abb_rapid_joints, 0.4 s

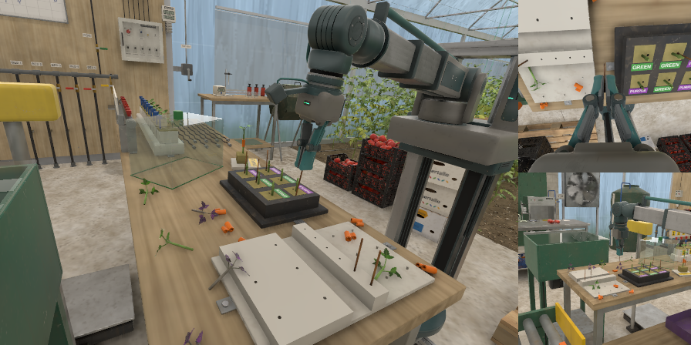R joints -14 95 143 138 -5 -92 14, 783 160 1020, 7 -7 -100, -1 -100 7, 2. Torso joints 695. Camera 1099 543 1174, -46 -81 -35, -88 47 7
MoveAbsJ [-13.8,94.8,143.2,138.3,-5.0,-92.0,13.7], vmax, fine, tool0;
g_MoveTo 1.8;
Set_torso [694.7];

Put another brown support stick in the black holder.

MoveAbsJ [-4.1,94.9,119.8,115.1,-4.9,-91.2,3.9], vmax, fine, tool0;
g_MoveTo 0.0;
